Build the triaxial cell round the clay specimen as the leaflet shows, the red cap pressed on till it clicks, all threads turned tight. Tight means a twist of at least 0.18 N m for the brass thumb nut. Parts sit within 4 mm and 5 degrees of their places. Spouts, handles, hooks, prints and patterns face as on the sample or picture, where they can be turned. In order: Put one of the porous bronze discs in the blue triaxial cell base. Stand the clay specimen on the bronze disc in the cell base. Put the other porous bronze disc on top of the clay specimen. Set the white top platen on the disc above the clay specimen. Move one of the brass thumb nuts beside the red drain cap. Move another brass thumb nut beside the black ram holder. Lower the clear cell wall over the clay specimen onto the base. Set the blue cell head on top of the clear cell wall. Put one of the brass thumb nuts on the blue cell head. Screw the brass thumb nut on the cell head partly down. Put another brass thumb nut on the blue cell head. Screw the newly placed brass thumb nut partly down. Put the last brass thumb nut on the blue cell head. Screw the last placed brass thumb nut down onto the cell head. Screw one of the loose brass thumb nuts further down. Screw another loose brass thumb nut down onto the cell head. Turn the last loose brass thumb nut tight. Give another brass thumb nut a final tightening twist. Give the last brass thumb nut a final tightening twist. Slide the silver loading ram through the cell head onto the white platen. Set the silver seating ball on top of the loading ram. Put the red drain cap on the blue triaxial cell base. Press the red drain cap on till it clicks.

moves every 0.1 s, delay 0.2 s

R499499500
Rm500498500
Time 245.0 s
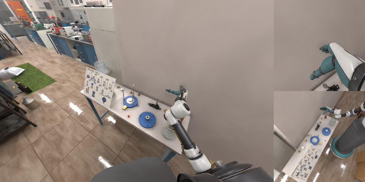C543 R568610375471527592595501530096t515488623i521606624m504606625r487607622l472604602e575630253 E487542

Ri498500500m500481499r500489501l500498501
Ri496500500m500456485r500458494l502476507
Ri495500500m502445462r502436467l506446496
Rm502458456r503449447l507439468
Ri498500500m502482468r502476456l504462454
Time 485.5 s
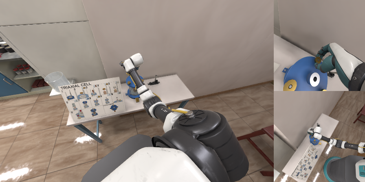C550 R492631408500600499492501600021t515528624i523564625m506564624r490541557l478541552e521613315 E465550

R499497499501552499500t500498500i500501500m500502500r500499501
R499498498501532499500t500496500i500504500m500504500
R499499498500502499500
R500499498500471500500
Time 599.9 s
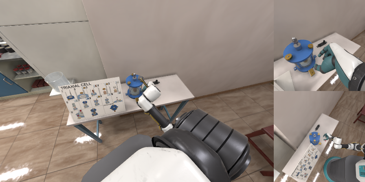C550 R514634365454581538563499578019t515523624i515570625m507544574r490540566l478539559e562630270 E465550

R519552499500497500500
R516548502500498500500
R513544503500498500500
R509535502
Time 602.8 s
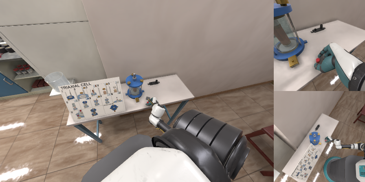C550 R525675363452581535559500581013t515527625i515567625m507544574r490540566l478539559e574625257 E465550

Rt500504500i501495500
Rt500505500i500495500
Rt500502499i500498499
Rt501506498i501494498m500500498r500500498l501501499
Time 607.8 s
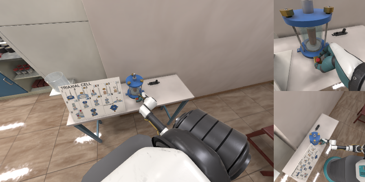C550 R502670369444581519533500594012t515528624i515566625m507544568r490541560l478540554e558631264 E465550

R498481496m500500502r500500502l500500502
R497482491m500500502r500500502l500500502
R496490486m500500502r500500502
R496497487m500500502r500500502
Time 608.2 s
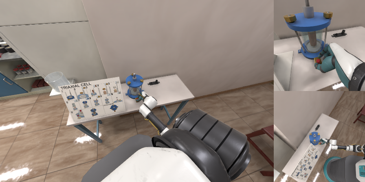C550 R502666368444581519533500594012t515528624i515566625m506544572r490541563l479539559e559631264 E465550

Rr500500502
hold
hold
hold
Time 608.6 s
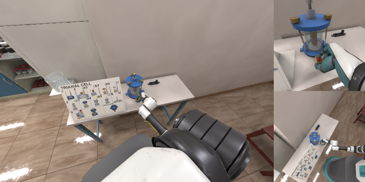C550 R501665364444581519533500594012t515528624i515566625m506544574r490541565l479539560e559631261 E465550

hold
R499501500
R499506500
R499509500
R499509500
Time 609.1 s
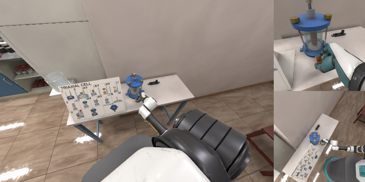C550 R501665364444581519533500595012t515528624i515566625m506544574r490541566l479539560e559631261 E465550

R500510499i500501500
R499512499
R499514498
R498516498498500499500i499503501
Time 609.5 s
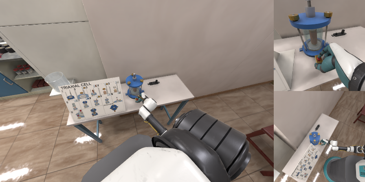C550 R501667365444580520533499595011t515528624i515565625m506544574r490541566l479539560e558631261 E465550

R498517498i498504502
R498519498
hold
Ri497506502
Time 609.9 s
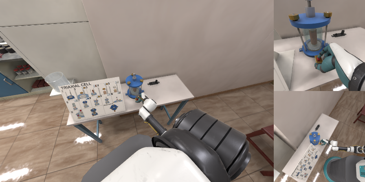C550 R501667366444580522532497595011t515528624i516564624m506544574r490541566l479539560e557631262 E465550

Ri497507503
R498519497i497508503
Ri497509503
R498518497
R498512497i496511502
R498505498
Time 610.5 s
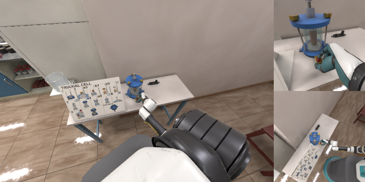C550 R501667367444580523532496594011t515528624i516563625m506544574r490541566l479539560e557631262 E465550

R498497498i496511502
R499492499i497511502
R499491499
Ri500499499
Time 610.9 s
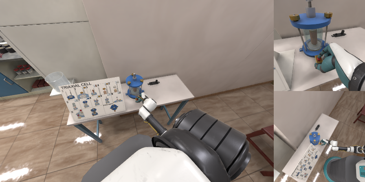C550 R501666365445581520533498595012t515528624i515566626m506544574r490541566l479539560e558631261 E465550

Ri501493498
Ri501493498
hold
R500501505
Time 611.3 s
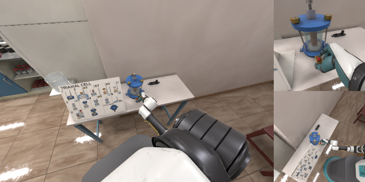C550 R501664364445581519533500595015t515528624i514571626m506544574r490541566l479539560e559631261 E465550

R503504514500500501500i500499500
R503510516
R502515511
R500515502
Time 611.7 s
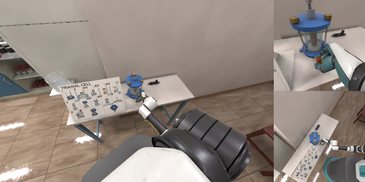C550 R502665366444581519532500595013t515527624i515567625m506544574r490541566l479539560e560631263 E465550

R499508499
hold
hold
Rt500504500i500495500
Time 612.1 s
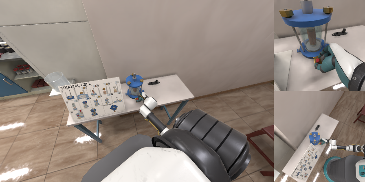C550 R502670368444581519532500595013t515528624i515567625m506544574r490541566l479539560e559631264 E465550

hold
Rt501504500i501495500
Rt501504500i501494500
Rt500499500
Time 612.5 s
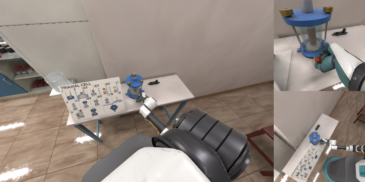C550 R502670369444581519533500595008t515530624i515563626m506544574r490541566l479539560e559631264 E465550

hold
Rt500504499i500496498l500500499
R499499500t501508498i501493497m500500497r500500497l501500497
hold
Ri501493498m500500497
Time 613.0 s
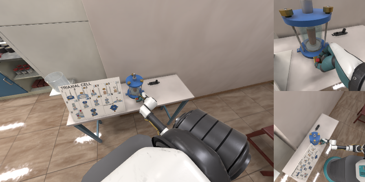C550 R502670369444581519533500595006t515531624i516559626m506544574r490541566l479539559e559631264 E465550

Rt500507498m500500497r500500497l500500497
Rm500500497
Rm500500497r500500497
Rm500500497r500500497l500501498
R499497500
R499496500m500500497r499501498
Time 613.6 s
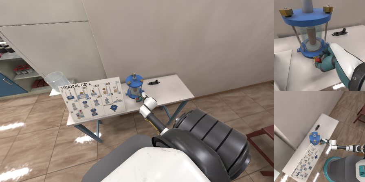C550 R502671369444581519533500595005t515532624i516559625m506544569r490540561l479539555e559631264 E465550

hold
Rm500500498r500501499l500501499
hold
hold
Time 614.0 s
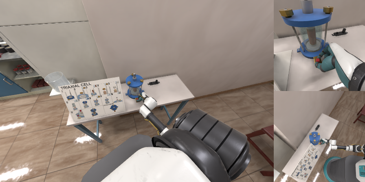C550 R502670369444581519533500595005t514532624i516559625m507544565r490541558l478540553e559631264 E465550

Rt501504499i501496499
Rt501500500i500499500l500499501
Rt500498500i500502500
Rt500496500i499504500
Rt500496500i499504500
Rt500498500i499505500m500500501r500500501
Rt501500500i500503500m500501504r500498503l501500503
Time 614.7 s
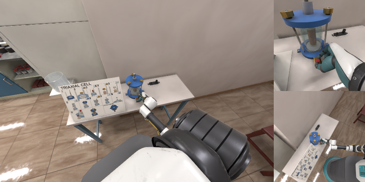C550 R502670369444580519533500595010t514528624i515562626m507544565r490541558l478540553e559631265 E465550

Rm500500504r500499506l501499504
Rt501500500m500500503l500500503
Rm500500502r500500504l500500502
Rm500500502l500500502
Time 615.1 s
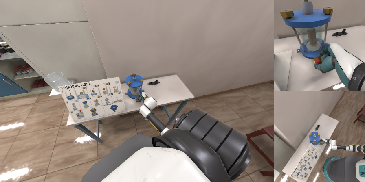C550 R502670369444580519533500595013t515528624i515566626m507545568r490540562l479539556e559631265 E465550

Rr500500502l501499502
Rm499500502l500500502
R499497499m499500502l500500501
R500486498m500500502l500500501
R501473495t500494500i500506500m500500502
R503462486t500490500i500511500m500500502
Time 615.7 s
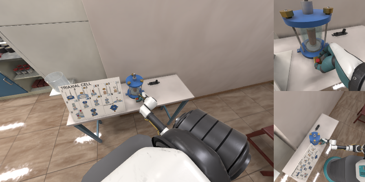C550 R502670369444581519533500595013t515527624i515566626m506544571r490540565l478539559e559631265 E465550

R506461475
R508466465t500494500m500499501
R509474461m500499501
R509480462
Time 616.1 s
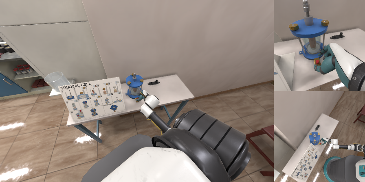C550 R504658364444581519533500595026t515519624i515575626m506544573r490540566l479539560e565629263 E465550

R507484467
R505488474
R503490481
R502494489
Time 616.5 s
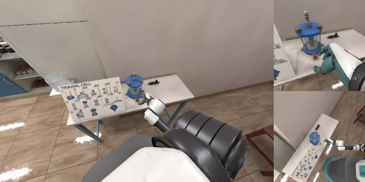C550 R507650350444581519533500595028t515517624i515577626m506543574r490540566l479539560e573625253 E465550

hold
hold
hold
hold
